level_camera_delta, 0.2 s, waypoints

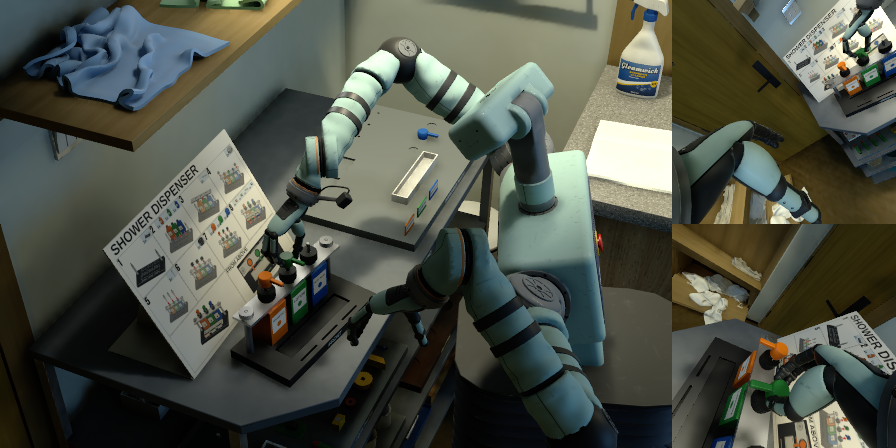R -116 1166 1402, 5 100 -5, -86 2 -50, 19, tips 13 24 104, 19 54 105, 6 56 104. L 56 1014 1030, 0 100 0, 99 0 -15, 81, tips 13 10 103, 18 -89 104, 3 -90 105. Base. Camera 1329, -1 61 79, 100 2 0

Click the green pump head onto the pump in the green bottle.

R500516501501501499485t504532484i498485495m499485494 L500500501500500500500 B500500500
